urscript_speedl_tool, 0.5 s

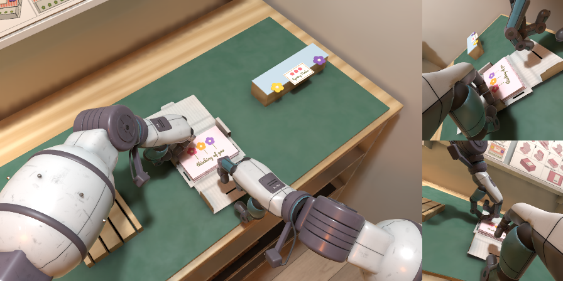R 26 732 333, -38 90 22, -44 -39 81, 25, tips 24 26 133, 25 90 135, 9 54 93. L -109 746 441, -9 99 12, -78 0 -63, 0, tips 24 -44 133, 27 -68 136, 9 -55 79. Base. Camera 1579, -2 84 54, 100 2 0

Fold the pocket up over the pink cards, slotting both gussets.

speedl(in_tool([-0.007, -0.011, 0.022, 0.00, 0.03, -0.01]), a=5) # right
rq_move(200) # right
set_thumb([0.000, 0.000, 0.000]) # right
set_index([0.000, 0.000, 0.000]) # right
set_middle([0.000, 0.000, 0.000]) # right
speedl(in_tool([-0.004, -0.007, -0.031, -0.22, 0.00, 0.03]), a=5) # left
rq_move(255) # left
set_thumb([0.000, 0.000, 0.000]) # left
set_index([0.000, 0.000, 0.000]) # left
set_middle([0.000, 0.000, 0.000]) # left
set_base([0.000, 0.000, 0.000])
